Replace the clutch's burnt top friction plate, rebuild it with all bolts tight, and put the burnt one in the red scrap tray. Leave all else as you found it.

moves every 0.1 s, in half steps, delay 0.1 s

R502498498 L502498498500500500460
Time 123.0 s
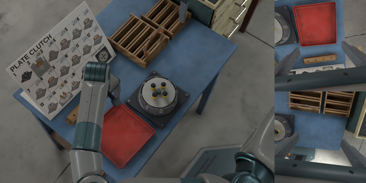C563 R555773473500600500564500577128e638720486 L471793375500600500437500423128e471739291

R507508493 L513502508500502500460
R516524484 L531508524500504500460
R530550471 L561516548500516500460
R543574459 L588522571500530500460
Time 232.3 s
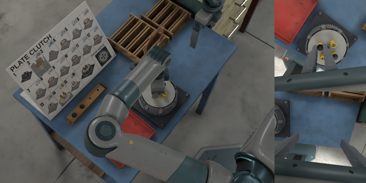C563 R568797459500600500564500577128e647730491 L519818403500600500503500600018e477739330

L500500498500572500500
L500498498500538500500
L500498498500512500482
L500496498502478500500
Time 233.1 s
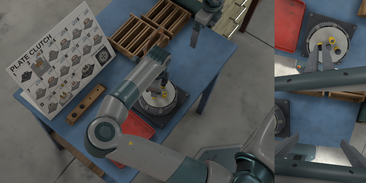C563 R568797459500600500564500577128e647729491 L518817403500600500524500597011e477740330

hold
hold
L502484496
L498470498500502500500
L480456500500510500500
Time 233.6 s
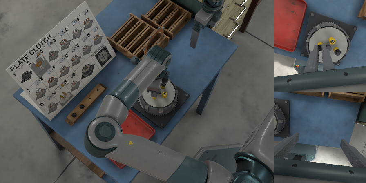C563 R568797459500600500564500577128e647729491 L518817403500600500522500598011e477739330

L456452501500520500500
L417460504500540500500
L384476506500554500500
L362494507500566500500e486524470
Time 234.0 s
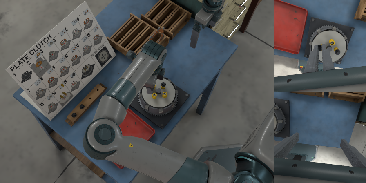C563 R568797459500600500564500577128e647729491 L512810404500600500532500595011e476737327

L352508508500570500500e487528474
L352518508502572502500
L352528508502570502500
L356538509502570502500
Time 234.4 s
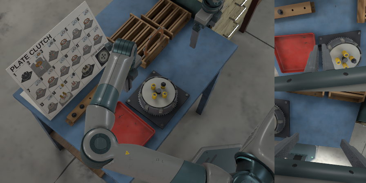C563 R568797459500600500564500577128e647730491 L488810405501600499567500575011e474741322

L358546509502568502500
L366562510502564502500
L378574509502558502500
L406580507501544504500
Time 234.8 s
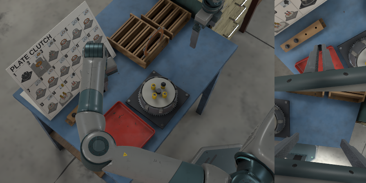C563 R568797459500600500564500577128e647729491 L464818407502600499590499543011e473749323

L439578505501530504500
L470558500501516504500
L490534501
hold
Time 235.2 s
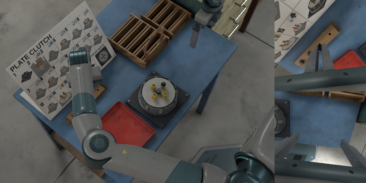C563 R568797459500600500564500577128e647729491 L451831408501600499597500523011e473757326

hold
L502500498
hold
hold
